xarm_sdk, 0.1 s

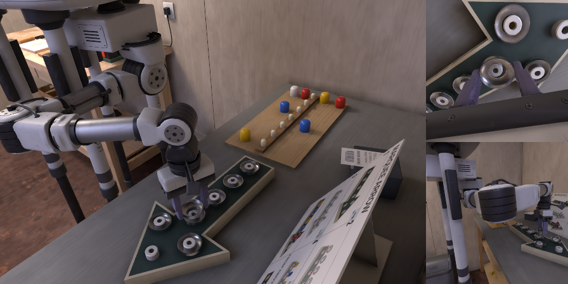R 530 -259 87, 0 0 -100, -56 -83 0, 52. Base. Camera 831 -654 597, -42 72 -56, 89 46 -7
arm.set_servo_cartesian([530.4, -259.1, 86.9, -179.8, 0.2, -34.3])
arm.set_gripper_position(402)
base.move(0.0, 0.0, 0.0)

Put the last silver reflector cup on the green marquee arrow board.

arm.set_servo_cartesian([513.3, -314.2, 85.9, -179.8, 0.1, -35.6])
arm.set_gripper_position(326)
